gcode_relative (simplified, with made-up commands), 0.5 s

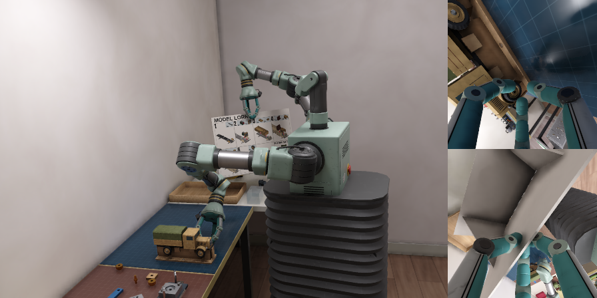R 446 -437 394, -17 20 -97, -63 73 26, 0, tips 0 -8 146, 5 5 146, -5 5 146. L 391 234 41, -11 75 -65, 9 -65 -76, 20, tips 0 16 146, 17 -10 146, -16 -10 146. Base. Camera -261 1431 704, 41 -88 -23, -91 -41 -8

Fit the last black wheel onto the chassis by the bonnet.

T1 G91 G1 X0.0 Y0.0 Z0.0 A0.0 B0.0 C0.0 S27.0
T2 G91 G1 X-1.8 Y4.5 Z0.6 A0.0 B0.0 C0.0 S5.9
T2 M100 (thumb) 0.0 -6.2 0.0
T2 M100 (index) -4.4 2.1 0.1
T2 M100 (middle) 6.5 4.0 0.2
